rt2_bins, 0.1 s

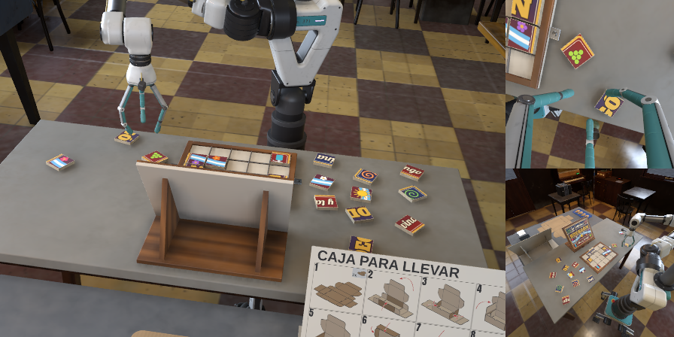R 179 -530 55, 0 0 -100, -58 -82 -1, 73, tips 0 -43 199, 37 22 200, -37 22 200. Base. Camera 1759 -685 936, -80 26 -54, 27 96 6

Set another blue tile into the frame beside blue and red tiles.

0 124 119 124 128 128 128 149 128 128 128 128 128 128 128 128 128 128 128 128
